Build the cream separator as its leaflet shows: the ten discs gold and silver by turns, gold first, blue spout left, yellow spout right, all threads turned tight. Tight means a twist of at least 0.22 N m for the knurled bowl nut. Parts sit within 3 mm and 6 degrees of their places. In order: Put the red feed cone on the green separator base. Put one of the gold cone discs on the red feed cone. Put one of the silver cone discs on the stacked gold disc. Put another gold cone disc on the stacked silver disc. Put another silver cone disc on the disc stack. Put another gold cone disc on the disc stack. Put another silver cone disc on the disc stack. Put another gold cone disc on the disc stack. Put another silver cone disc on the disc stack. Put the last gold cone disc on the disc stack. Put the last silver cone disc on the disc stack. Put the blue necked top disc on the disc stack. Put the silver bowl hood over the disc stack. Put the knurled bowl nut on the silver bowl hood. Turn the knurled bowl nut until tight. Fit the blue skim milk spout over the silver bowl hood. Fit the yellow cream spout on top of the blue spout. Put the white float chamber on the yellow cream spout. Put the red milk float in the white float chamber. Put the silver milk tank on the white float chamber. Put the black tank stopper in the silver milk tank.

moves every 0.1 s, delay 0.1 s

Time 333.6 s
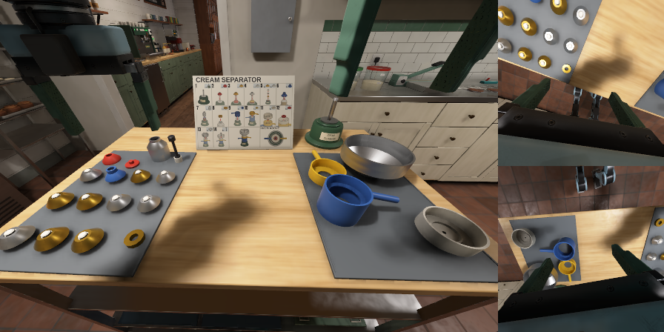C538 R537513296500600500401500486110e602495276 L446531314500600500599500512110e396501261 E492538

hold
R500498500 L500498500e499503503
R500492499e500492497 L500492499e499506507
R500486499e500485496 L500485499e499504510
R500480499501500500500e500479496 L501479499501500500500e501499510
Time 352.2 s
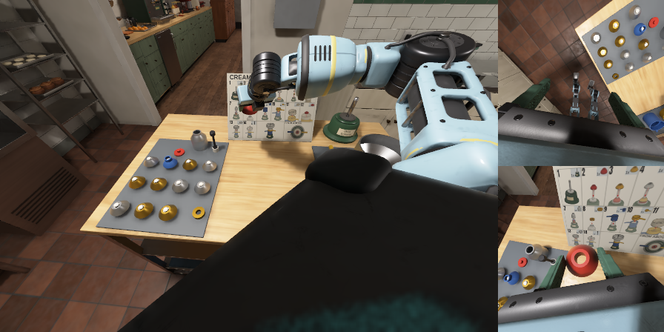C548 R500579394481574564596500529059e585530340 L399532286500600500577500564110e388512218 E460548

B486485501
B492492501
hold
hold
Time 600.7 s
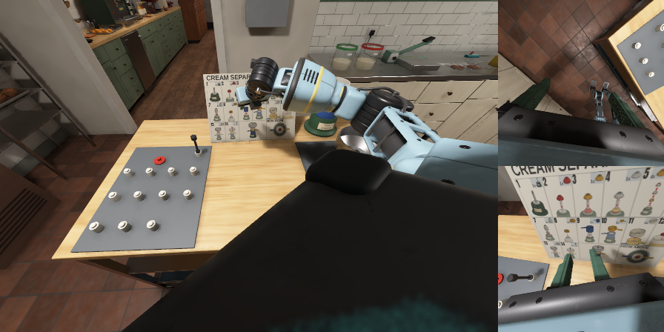C548 R493585405475573563593499537033e581557343 L358557240500600500577500564110e378524169 E460548

R436514480500489501500
R436514480501489500500
R436515480501488500500e455508502
R436515480501488501500e454507500
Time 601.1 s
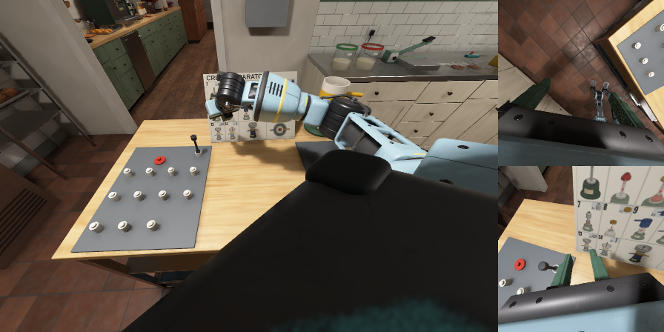C548 R462593395463573558584500554033e557563346 L358557240500600500577500564110e378524169 E460548

R436514480501489501500e452507496
R436515479501489501500e450508493
R436513480501489501500e450506490
R437516479500489500500e449505486
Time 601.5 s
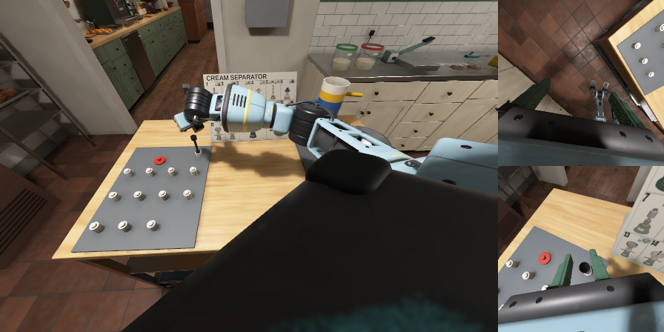C548 R437598388454572553575500566033e541565344 L358557241500600500577500564110e378524169 E460548

R438516480500489501500
R441518481501490501500
R453524485501492501500
R466525489501494501500
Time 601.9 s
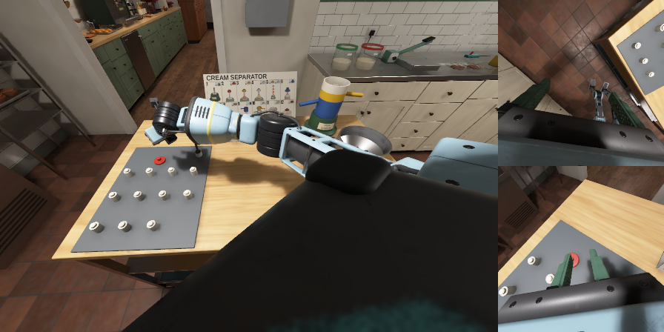C548 R411606379446571545564500577033e518567337 L358557240500600500577500564110e378524169 E460548

R482526495500496501500
R493525498
R499519501
R500509501
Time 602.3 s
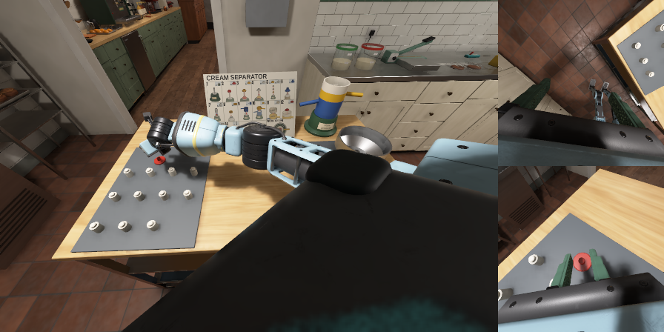C548 R403617376444571542560500580033e508571330 L358557240500600500577500564110e378524169 E460548

hold
hold
R500501500
hold
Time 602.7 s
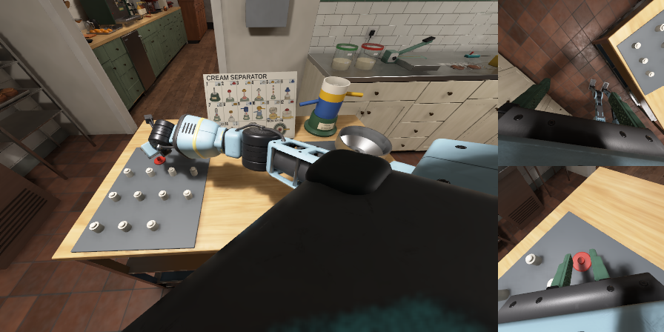C548 R403618377444571543561500580033e508572329 L358557240500600500577500564110e378524169 E460548

hold
hold
R496508500
R492517500
R493522500
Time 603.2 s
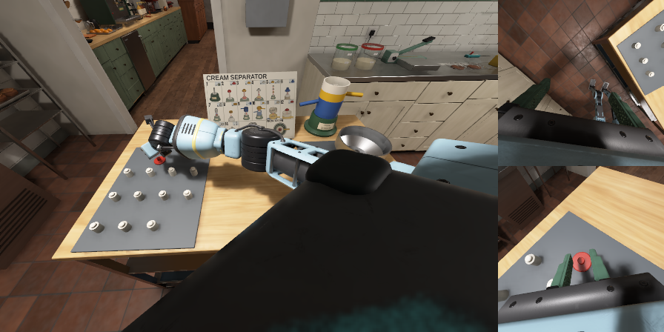C548 R403619377443571543561501580033e506572328 L358557240500600500577500564110e378524169 E460548

R497519500
R500513500
R500507500501500500479
hold
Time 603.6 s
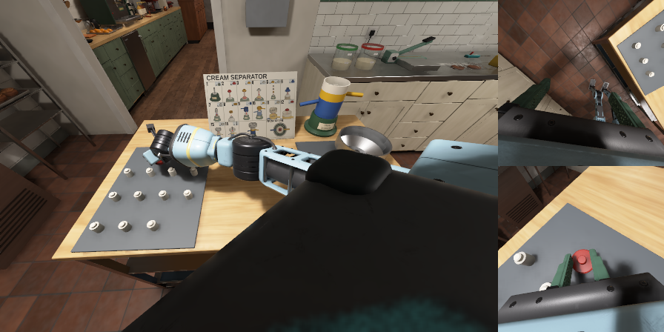C548 R401627377444571543561501579033e502574323 L358557240500600500577500564110e378524169 E460548

R500501500
hold
hold
R501501501500500499495
hold
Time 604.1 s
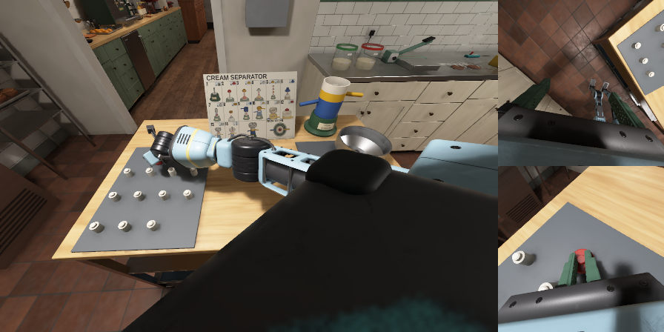C548 R401628377443570543561500580015e502575323 L358557240500600500577500564110e378524169 E460548

hold
R500486501500500500500
R501469501
R504454502500501500500
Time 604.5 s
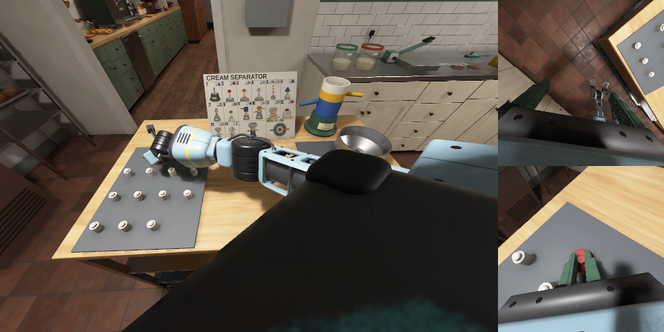C548 R401626377444571543561500580015e502574324 L358557240500600500577500564110e378524169 E460548

R510450503500503500500
R522451508499505500500
R535456513499507500500
R548465518500509501500
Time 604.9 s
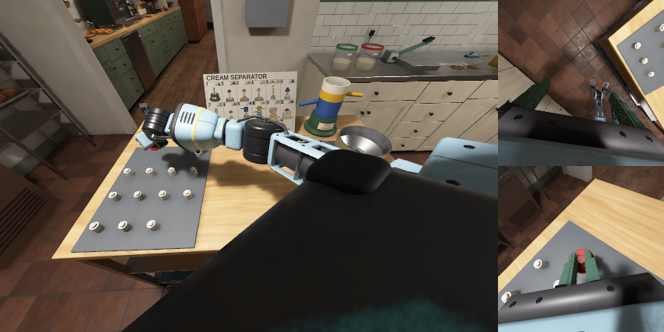C548 R408603379447571546565500576015e515565336 L358557240500600500577500564110e378524169 E460548

R556473520500512500500
R561479522499513500500
R563481523499513500500
R564484523500513500500e548492513
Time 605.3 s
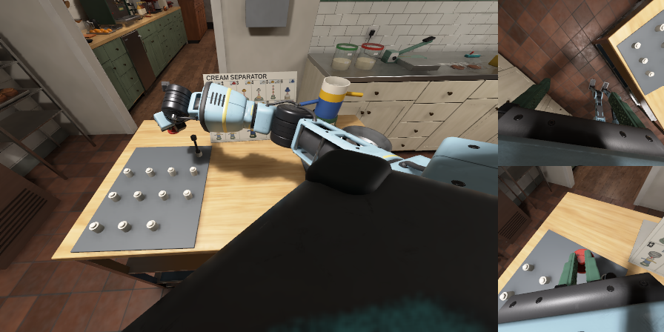C548 R429593387453571553576500566015e530564342 L358557240500600500577500564110e378524169 E460548

R563484523500513500500e546490509
R564484523500513500500
R564483522499514500500
R564485522499514499500
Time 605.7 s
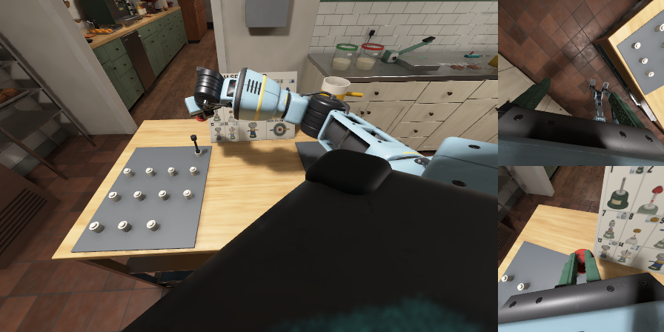C548 R460585398466570562588500548015e556560347 L358557241500600500577500564110e378524169 E460548

R563483522500513499500
R564483522500513500500
R564483522500513500500
R564484522500513500500e536488493
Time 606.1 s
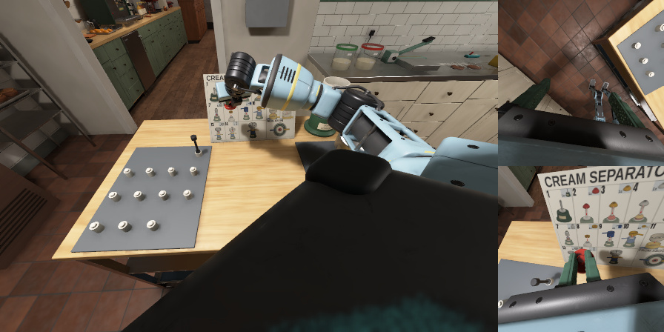C548 R484578406477571567595500532015e569557346 L358557240500600500577500564110e378524169 E460548

R563483522500513500500e533487492
R563483521500514500500e530489491
R563483521500514500500
R564483521500513499500
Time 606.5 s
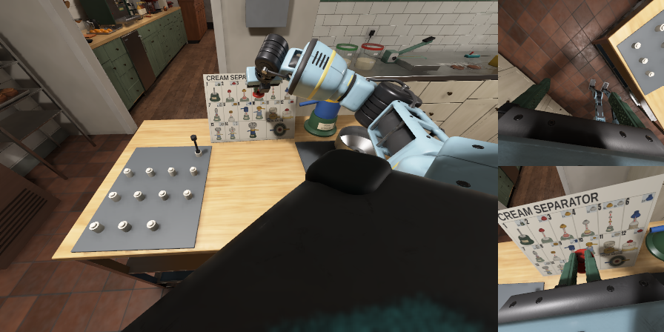C548 R512571415491571570599500512015e584552342 L358557240500600500577500564110e378524169 E460548

R564483521500513499500
R563483520500513500500
R563483520500513500500
R564483520500513500500
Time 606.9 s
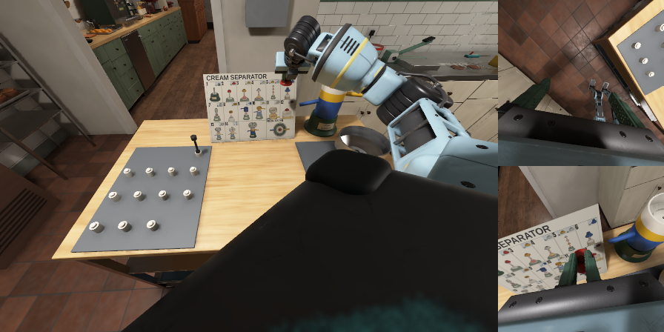C548 R540564424505571570600500493015e593549338 L358557240500600500577500564110e378524169 E460548

R564483520501513499500
R564483520501513499500
R563484520500514500500
R561489519500513500500
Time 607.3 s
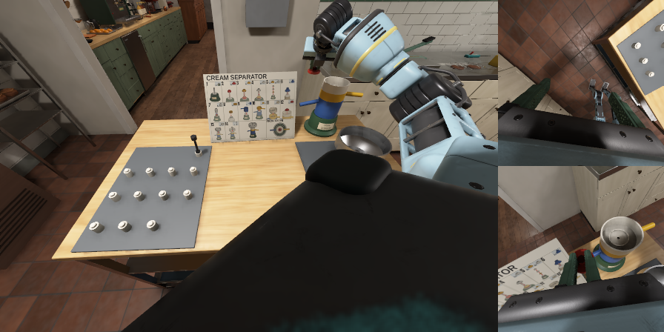C548 R568557433519571568596500474015e597546336 L358557240500600500577500564110e378524169 E460548

R557497518501512499500
R546510514501510499500
R532522510500507499500
R516528505
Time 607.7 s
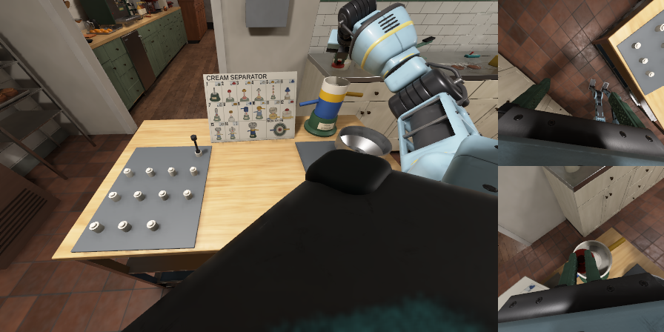C548 R592556441530571564590500457015e596545337 L358557240500600500577500564110e378524169 E460548

R505527502
R500519500501500500500
R500510500e504498499
hold
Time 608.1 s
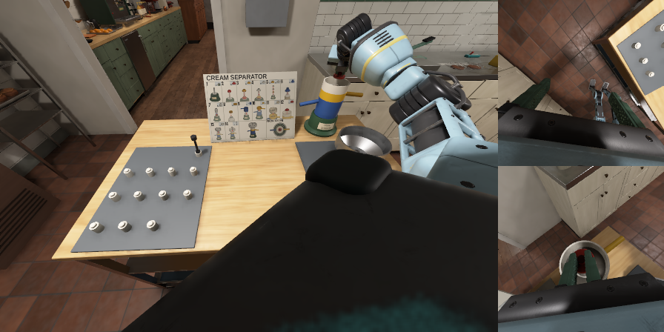C548 R596566442533571563589500454015e598548335 L358557240500600500577500564110e378524169 E460548

hold
hold
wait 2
R499507500498500504500
R499514500496500507500
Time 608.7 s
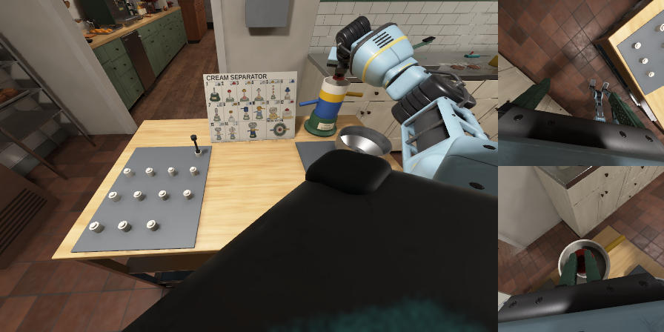C548 R596567442533571563589500454015e598547335 L358557240500600500577500564110e378524169 E460548

R500519500
R500520500
R500515499
R500508499
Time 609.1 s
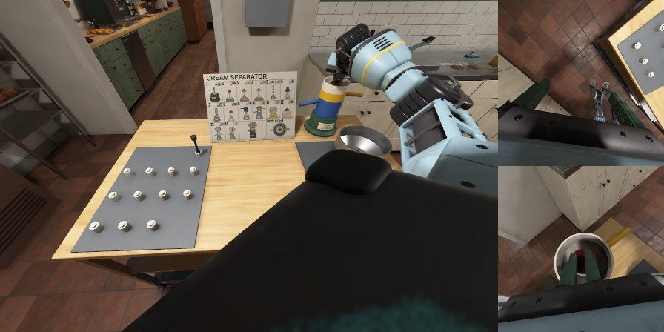C548 R596574442528575560589504454015e598548335 L358557240500600500577500564110e378524169 E460548

R500503500
hold
hold
hold
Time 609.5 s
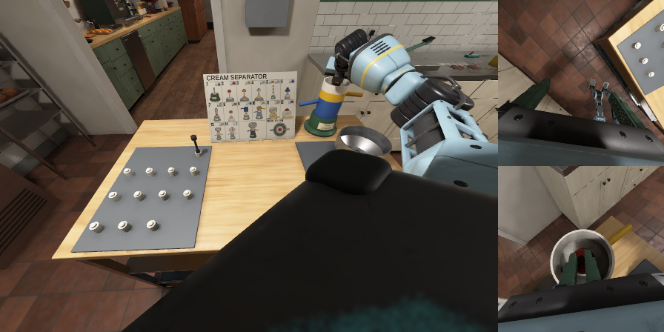C548 R596577442528575560589504454015e599549335 L358557240500600500577500564110e378524169 E460548

R500500500500500500511
hold
hold
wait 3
R500487500
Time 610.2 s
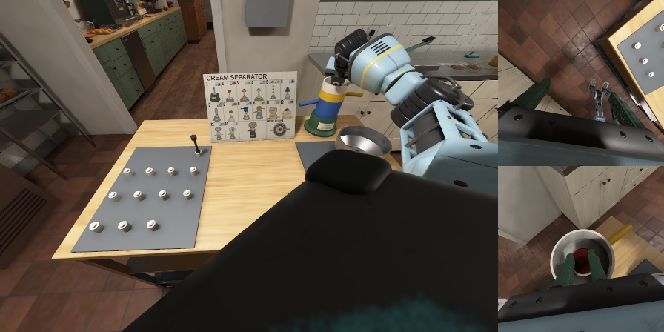C548 R596577442528575560589504454026e599549335 L358557240500600500577500564110e378524169 E460548

R500474498500501500500
R504472491500505500500
R509478483501510499500
R513487477502514498500
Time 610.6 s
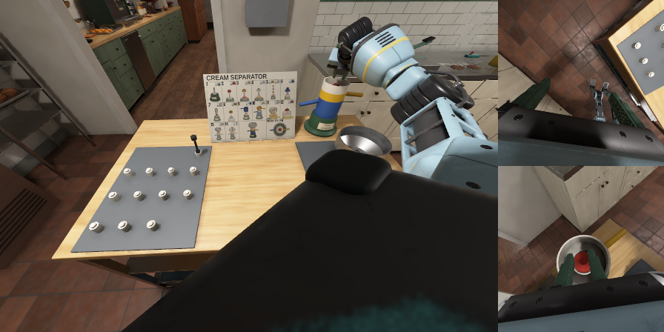C548 R597568441530575559587504451026e598547335 L358557240500600500577500564110e378524169 E460548

R514495473502517497500
R515500470501518497500
R515503470501518498500
R515507470501518498500
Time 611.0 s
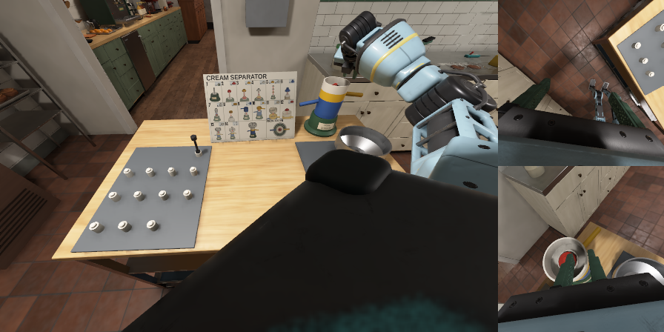C548 R602565429546572552574502432026e604546331 L358557240500600500577500564110e378524169 E460548

R514513470501518497500
R514522470501517497500
R513532472501516497500
R510539478500513498500
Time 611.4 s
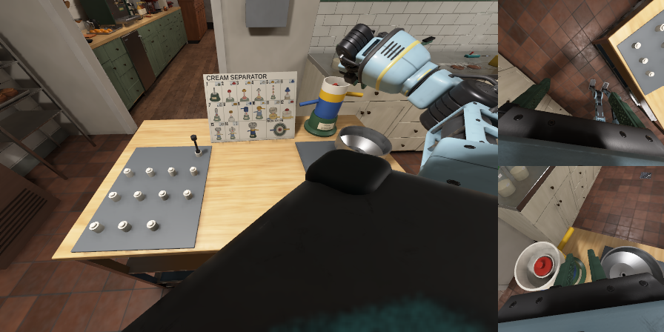C548 R609571416561569540554501416026e610546326 L358557240500600500577500564110e378524169 E460548

R507544484499509499500
R505546490500506499500
R503545493500504500500
R501538496
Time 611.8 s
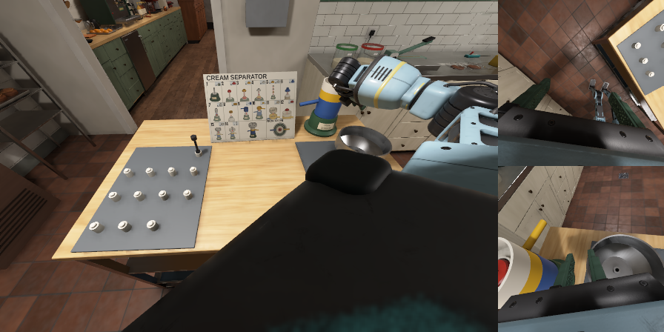C548 R612589409568567530540500408026e612547324 L358557240500600500577500564110e378524169 E460548

R500529499
R500518500
R500510500
hold
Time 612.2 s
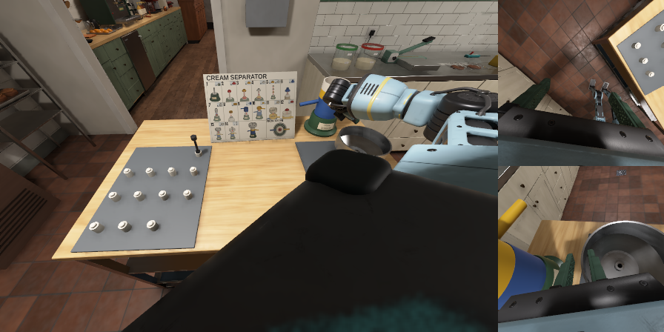C548 R613602408569567529538500408026e611549325 L358557240500600500577500564110e378524169 E460548

hold
hold
hold
hold
R499510503
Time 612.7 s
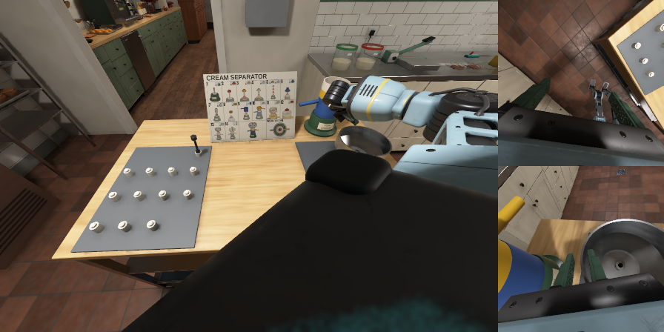C548 R613603408568567529538500408026e611549325 L358557240500600500577500564110e378524169 E460548

R499521505
R499526504
R499522501
R500515500
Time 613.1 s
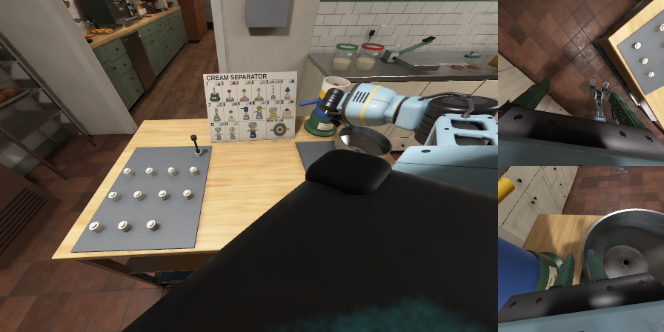C548 R612613409568567528538500408026e608553327 L358557240500600500577500564110e378524169 E460548

R500508500500500500474
hold
R500501500
hold
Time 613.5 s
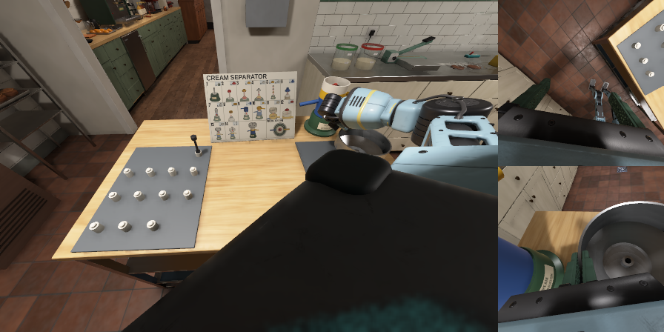C548 R612615409569567528538500408007e608553328 L358557240500600500577500564110e378524169 E460548

hold
hold
R500486500
R500470500
R500456500
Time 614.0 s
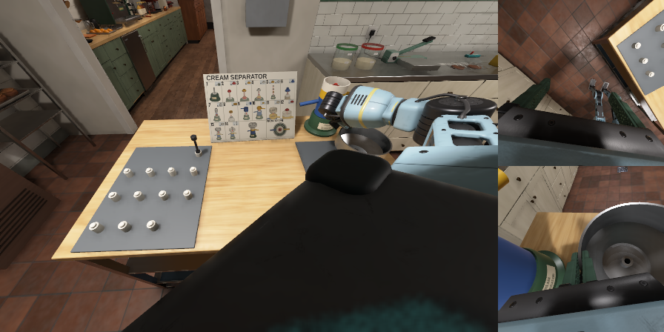C548 R612609409568567529538501408007e609551326 L358557240500600500577500564110e378524169 E460548

R498450500499499499500
R497447502499498499500
R496447504500497499500
R495448506500496499500
